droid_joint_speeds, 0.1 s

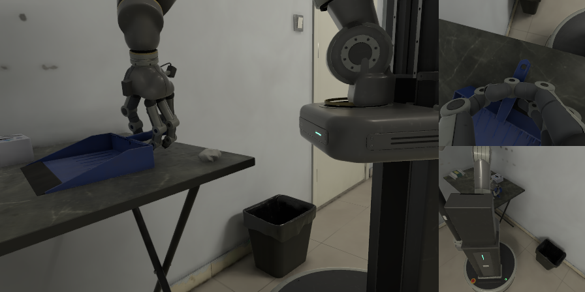R joints 17 16 21 121 -47 52 -134, 525 -67 805, 8 -29 -95, -83 52 -23, 66, tips 0 -44 177, 30 -23 121, 0 45 175, -30 25 177. Torso joints 576. Camera 354 683 938, 1 -98 -22, -100 1 -6

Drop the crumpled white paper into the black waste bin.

[0.06, -0.25, 0.07, -0.13, 0.17, 0.36, -0.41, 0.54, 0.000, 0.000, 0.000, 0.000, 0.000, 0.000, 0.000, 0.018, 0.021, 0.000, 0.000, 0.000, 0.000]
